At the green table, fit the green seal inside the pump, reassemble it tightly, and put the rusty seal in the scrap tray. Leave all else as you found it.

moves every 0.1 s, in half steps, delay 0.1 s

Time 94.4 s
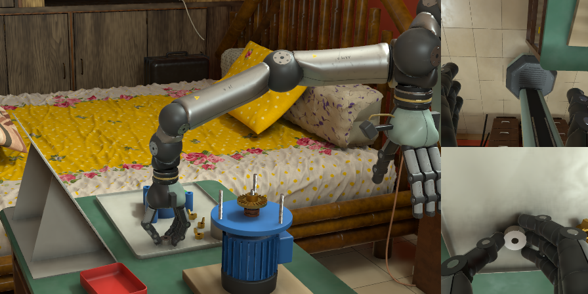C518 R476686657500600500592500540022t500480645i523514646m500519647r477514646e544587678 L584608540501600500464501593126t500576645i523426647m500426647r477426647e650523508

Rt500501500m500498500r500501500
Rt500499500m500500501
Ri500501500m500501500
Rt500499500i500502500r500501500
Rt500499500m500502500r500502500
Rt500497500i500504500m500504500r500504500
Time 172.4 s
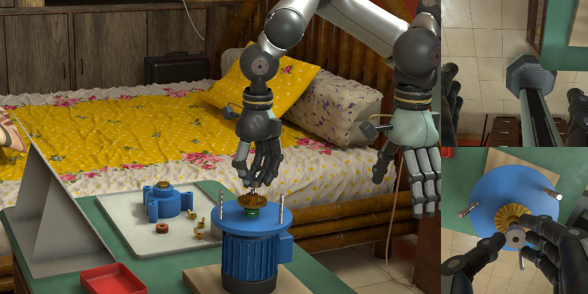C518 R525625600500600500568500573022t500481645i523514645m500520647r477514646e556536667 L583608540501600500464500593126t500576645i523426647m500426647r477426647e650523508

R501510503500502500500t500503499i500501501r500501500
R502510501502516501500t500502499
R502510501501530503500i500501500m500495498
R501508503499536502500t500501499r500501500
R501506503498536499500t500501500i500501500m500496499e499504497
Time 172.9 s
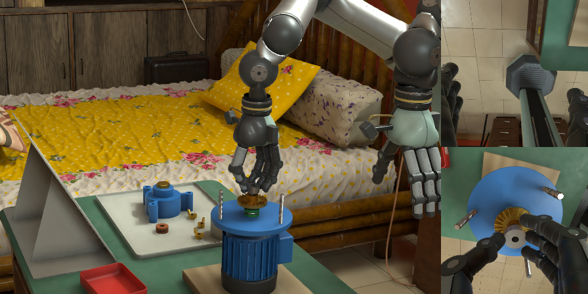C518 R525628600500600500579500562023t500480645i523515646m500520647r477515646e555539667 L583608540501600500464500593126t500576645i523426647m500426647r477426647e650523508

R502504504500536500500t500504499m500496499e504494493
R502504504500534500500t500507498i500498499m500494498r500498499
R502504501500522500500t500510497i500497499m500493498r500497499
Rt500509497
hold
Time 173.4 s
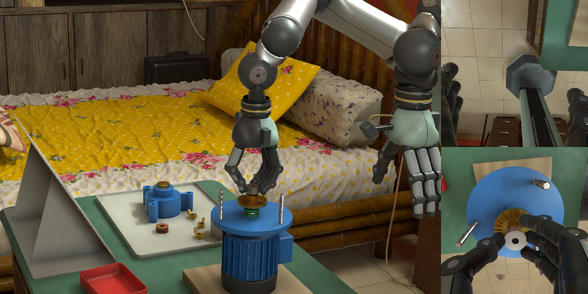C518 R524629600500600500592500538021t500481645i523514645m500520647r477513645e555539667 L584608540501600500464501593126t500576645i523426647m500426647r477426647e650523508

Rt500507498
Rt500505499m500495499
Rt500502500m500498500
Rt500499500i500501500m500501500r500501500
hold
Ri500502500m500501500r500502500
Rt500499500i500502500m500501500r500502500
Rt500497500i500504500m500503500r500504500
Rt500492500i500509501m500506500r500510501
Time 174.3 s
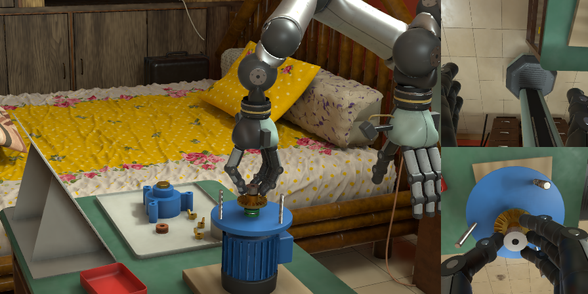C518 R525629600500600500592500539025t500479645i523515645m500522647r477514645e555539667 L583608540501600500464500593126t500576645i523426647m500426647r477426647e650523508

Rt500488500i500513501m500509500r500513501
Rt500488500i500515501m500511500r500515501
Rt500492500m500507500
hold
Rr500503500
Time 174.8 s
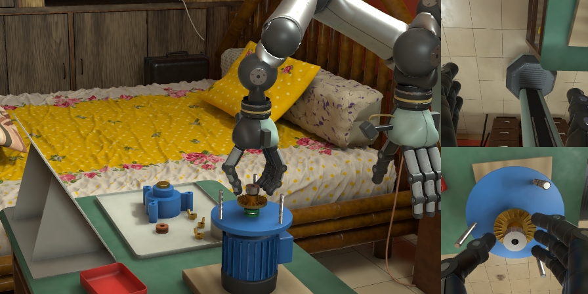C518 R525629600500600500592500539048t500467645i523530646m500533647r477530646e555539667 L583608540501600500464500593126t500576645i523426647m500426647r477426647e650523508

hold
R502498504
R509498505
R517498507
R520496509
R520496514
